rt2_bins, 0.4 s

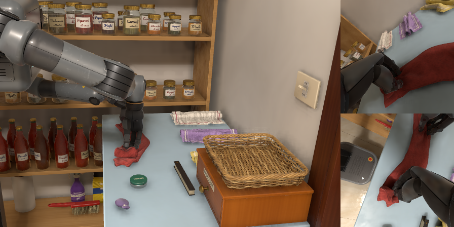R 403 36 45, -19 -67 -71, 21 68 -70, 0, tips 17 46 121, 24 55 124, 6 57 125, -13 50 121. L 431 274 19, 2 0 -100, -96 -28 -2, 14, tips 17 -31 123, 25 -61 124, 6 -63 124, -13 -57 121. Base. Camera 342 -1144 630, 17 92 -36, 99 -16 4

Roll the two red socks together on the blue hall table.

0 129 132 126 124 129 128 255 128 128 128 128 128 128 128 128 128 128 128 128 128 128 128 128 128 128 214 128 128 128 128 128 128 128 128 128 128 128 128 128 128 128
